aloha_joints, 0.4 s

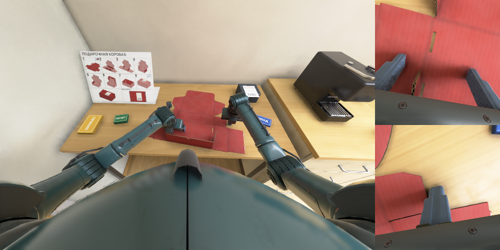R joints 32 15 -23 75 14 -91 29, 553 -243 814, 21 -13 -97, -22 -97 8, 0. L joints 34 17 -53 89 23 -79 38, 512 71 818, 39 -8 -92, -20 -98 0, 96. Torso joints 450. Base. Head 0 52. Camera 100 0 1371, 62 0 -79, 0 -100 0
[0.598, 0.305, -0.917, 1.551, 0.398, -1.379, 0.671, 0.87, 0.561, 0.259, -0.410, 1.308, 0.241, -1.587, 0.514, 0.00, 0.450, 0.000, 0.000, 0.000, 0.000, 0.907]

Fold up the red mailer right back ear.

[0.583, 0.307, -0.922, 1.538, 0.389, -1.344, 0.672, 0.87, 0.540, 0.270, -0.344, 1.338, 0.344, -1.542, 0.464, 0.05, 0.449, 0.000, 0.000, 0.001, 0.001, 0.907]
